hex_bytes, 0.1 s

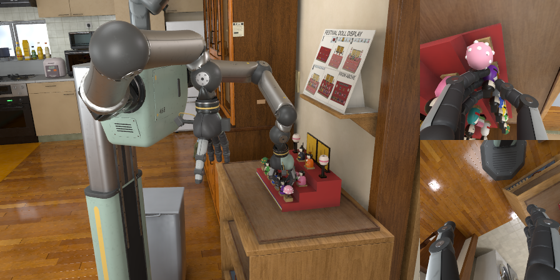R -15 358 901, 0 100 0, 36 0 93, 126, tips 0 -75 145, 23 74 147, 0 74 147, -23 74 147. L 273 632 1376, 12 96 25, -98 8 17, 18, tips 0 17 145, 23 -9 146, 0 -19 148, -23 -10 146. Base. Camera 727, -1 30 95, 100 4 0

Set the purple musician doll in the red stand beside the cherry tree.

800800800800800800000800800800800800800800800800800800800800800800800800800D8E8008008008007F38028007F17F8800800800800800800
